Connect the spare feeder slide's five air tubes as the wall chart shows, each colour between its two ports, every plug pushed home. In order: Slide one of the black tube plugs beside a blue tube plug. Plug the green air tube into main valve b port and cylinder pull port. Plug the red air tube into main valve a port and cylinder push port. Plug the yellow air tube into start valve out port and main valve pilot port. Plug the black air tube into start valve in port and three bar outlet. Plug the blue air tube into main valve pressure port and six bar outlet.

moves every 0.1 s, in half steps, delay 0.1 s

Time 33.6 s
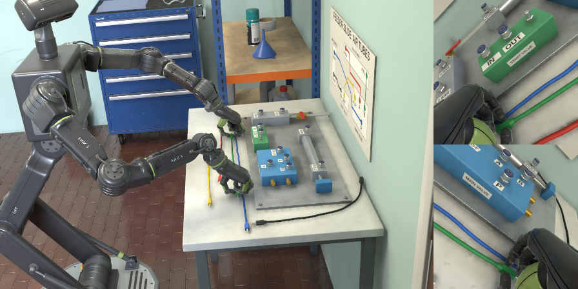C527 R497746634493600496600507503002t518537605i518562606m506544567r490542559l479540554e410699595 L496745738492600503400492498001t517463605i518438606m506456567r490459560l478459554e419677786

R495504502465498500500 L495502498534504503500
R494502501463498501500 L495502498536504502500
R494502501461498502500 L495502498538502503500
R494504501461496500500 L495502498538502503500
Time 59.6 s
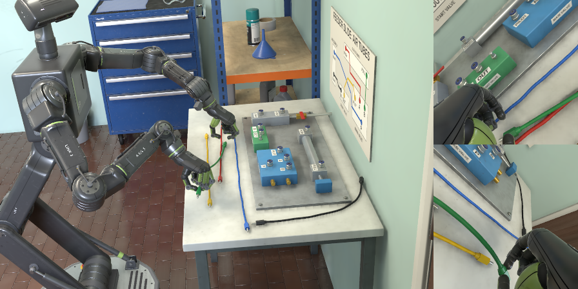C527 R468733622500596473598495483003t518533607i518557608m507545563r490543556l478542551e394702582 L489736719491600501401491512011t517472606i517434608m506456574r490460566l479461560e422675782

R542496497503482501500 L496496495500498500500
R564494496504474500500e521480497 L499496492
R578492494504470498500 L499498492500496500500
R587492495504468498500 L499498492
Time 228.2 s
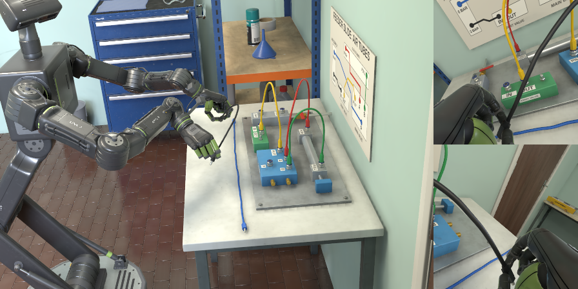C527 R482718646541591490545471415002t518535606i520557608m507546563r490543555l478542550e409685608 L490720723521595477405515473001t518465606i518443608m506455562r490457556l478458551e402696781

R514496511528536470500t502514492i500486490 L528494433456496495500
R515502515526536469500t502516492i503485490e504518540 L529500431458496494500
R517504514526536469500t502516491i503484489 L527502432461496495500
R516504512523534473500t502517491 L524504439463496496500
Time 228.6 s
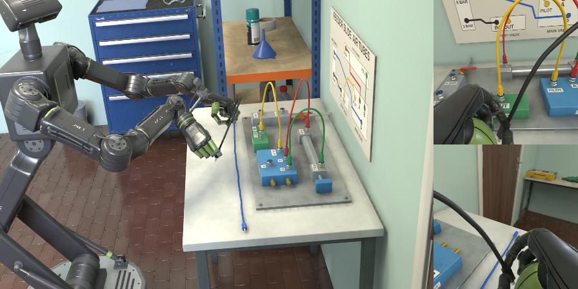C527 R486717650559580496514484402002t518535606i519557607m507546563r490543555l478542550e409690616 L497718708526582449406508466001t518465606i518443608m506455562r490457556l478458551e403700773

R512504512520528476500 L519504448470496496500
R509502511515522480500 L515502459477498497500
R505502507511516484500 L509500470482498499500
R502500504507510491500 L504498485
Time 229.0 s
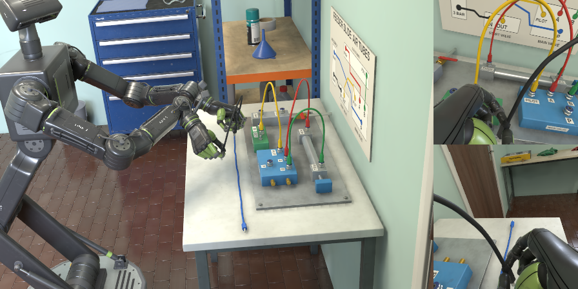C527 R490717652572569493491499400002t518535606i518557607m507546563r490543555l478542550e410693624 L501718695528568432407501463001t518465606i518443608m506455562r490457556l478458551e403704764

L500498496497500499500
R498496501500500500500
hold
hold
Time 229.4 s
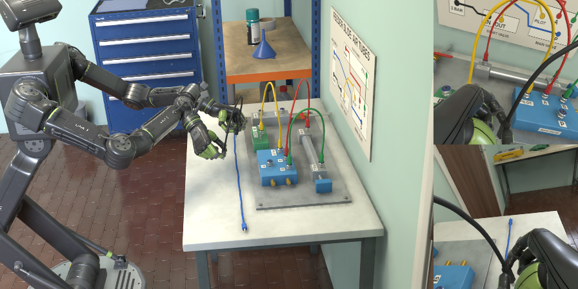C527 R491718653574566492487503401002t518535606i518557607m507546563r490543555l478542550e410694625 L502718693528564429407499462001t518465606i518443608m506455562r490457556l478458551e403705762

B502506500
B505515500
R500498504 B508526500
B511536501
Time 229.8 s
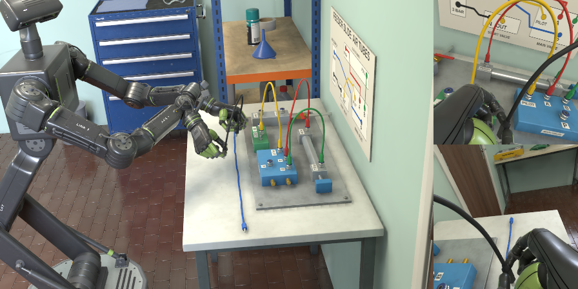C527 R492718656574566492487503401002t518535606i518557607m507546563r490543555l478542550e411694628 L503718696528565429407500462001t518465606i518444608m506455562r490457556l478458551e404705765

B513546501
B515553501
B517557501
Lt500483491i504518486 B518560502
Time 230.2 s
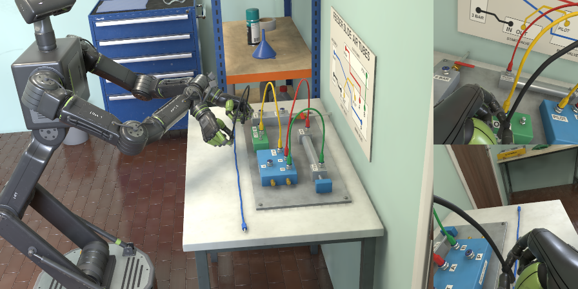C527 R499718678574566492488502401002t518535606i518557607m507546563r490543555l478542550e416694648 L510718719529565429407500462001t518465606i518443608m506455562r490457556l478458551e410704784

B519562502
B519561501
Rt501516492i504483488 B517558501
B515554501
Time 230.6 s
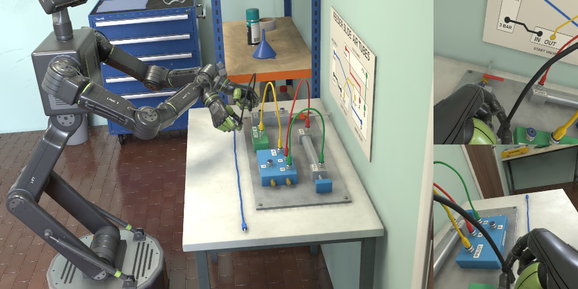C527 R507718705574566492488502401002t518535606i518557607m507546563r490543555l478542550e425694674 L518718746529564429408499462001t518465606i519443608m506455562r490457556l478458551e418705810

B514547501
B512538501
B509529501
B506519500
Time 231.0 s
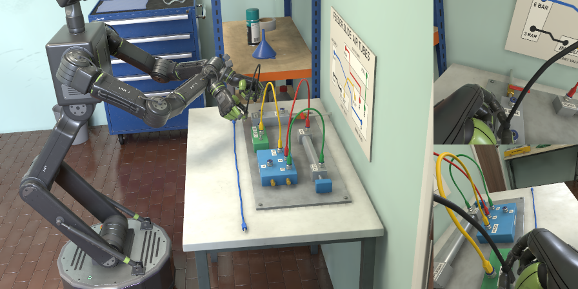C527 R513718725574566493488502401002t518535606i518557607m507546563r490543555l478542550e431694695 L524718766529564429408499461001t518465606i519443608m506455562r490457556l478458551e424705831

B502508500
hold
hold
hold
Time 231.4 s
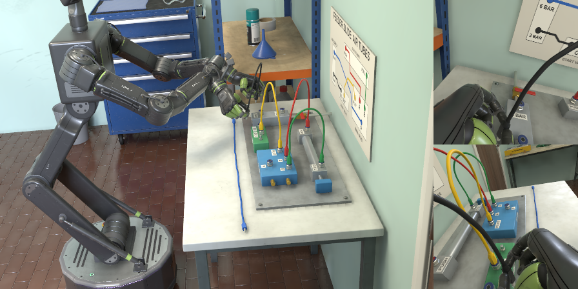C527 R514718728574566493488503401002t518535606i518557607m507546563r490543555l478542550e433694700 L525718769529565429408500462001t517465606i519443608m506455562r490457556l478458551e425705836

hold
hold
hold
hold
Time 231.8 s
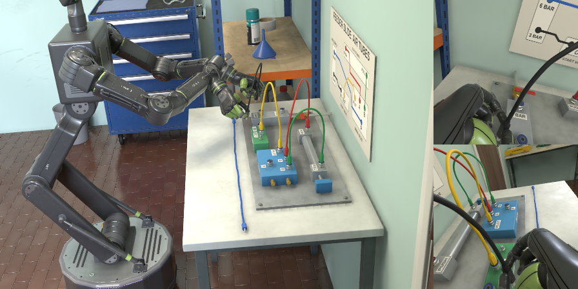C527 R514718728574566493488502401002t518535606i518557607m507546563r490543555l478542550e433694700 L525718769529565429408499461001t517465606i519443608m506455562r490457556l478458551e425705836

R497496497
hold
hold
R498498501
R505500502497500497500 L499496494499500498500t502484492i504518485
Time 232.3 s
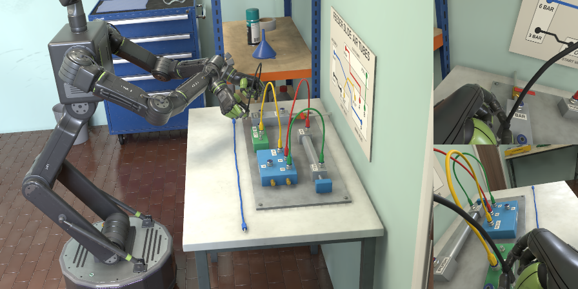C527 R514718728574566493488502401002t518535606i518557607m507546563r490543555l478542550e433694700 L525718769529565429408500461001t517465606i519443608m506455562r490457556l478458551e425705836

R518502505492500492500 L504496479495500493500
R530502509486500489500 L509498466493500490500
R539504509483500486500 L511498460493498488500
R538508507485498485500 L509500466493498490500
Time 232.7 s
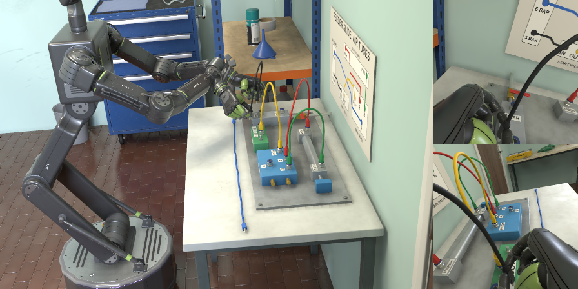C527 R518718729578562489488497401002t518535606i518557607m507546563r490543555l478542550e434693704 L526718765532561428408502462001t518466606i519444608m506455562r490457556l478458551e425705833

R530508504489498490500 L508506473495498493500
R520506500 L505506481
R506502499499500498500 L500500489499500498500
R499498498499500498500
